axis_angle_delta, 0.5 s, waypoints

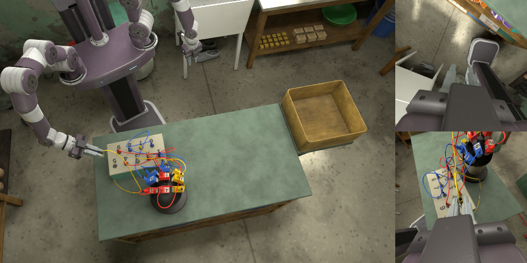R 440 -257 257, 49 60 -63, 82 -57 9, 11. L 212 369 251, 0 -1 -100, -1 -100 1, 26. Base. Camera 1028 -110 1446, -34 22 -91, 53 85 1

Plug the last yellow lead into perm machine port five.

right position: 2.5 0.6 -7.3; rotation: 0.56 0.00 0.83 18.4; gripper: 0.0
left position: 0.1 -0.1 0.0; rotation: 0.21 0.96 -0.16 0.1
base: 0.0 0.0 0.0
